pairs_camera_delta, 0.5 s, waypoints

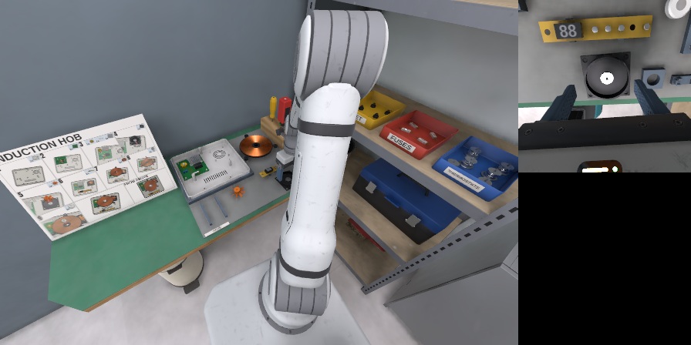R 118 0 790, 0 67 74, 83 -42 38, 83. Base. Camera 648, 0 -66 -75

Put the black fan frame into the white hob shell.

position x=+3 y=+21 z=+28 rotation rx=-0.5 ry=+0.1 rz=+0.0 | base forward=+0 left=+0 turn_left=+0.0
